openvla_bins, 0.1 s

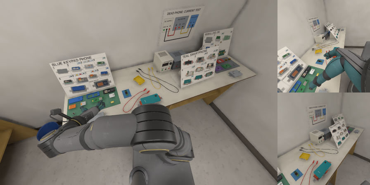R -239 63 493, -40 -29 87, 91 -26 33, 81, tips 13 -10 103, 18 89 104, 3 90 105. Base. Camera 736, 0 -57 -82

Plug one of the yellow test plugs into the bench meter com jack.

128 128 128 128 128 128 255 128 128 128 128 128 128 128 128 128 136 111 132
